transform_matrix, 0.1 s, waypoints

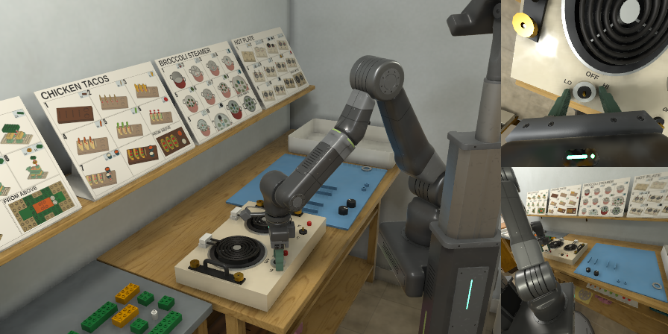R -87 488 74, 0 0 -100, 100 -1 0, 55. Base. Camera -1192 588 830, 92 -3 -39, -4 -100 -3
matrix: 0.005 1.000 0.001 -0.087 1.000 -0.005 0.001 0.488 0.001 0.001 -1.000 0.074; gripper: 0.055
base: 0.000 0.000 0.000

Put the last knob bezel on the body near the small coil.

matrix: 0.005 1.000 -0.001 -0.085 1.000 -0.005 0.002 0.488 0.002 -0.001 -1.000 0.087
base: 0.001 0.000 0.000
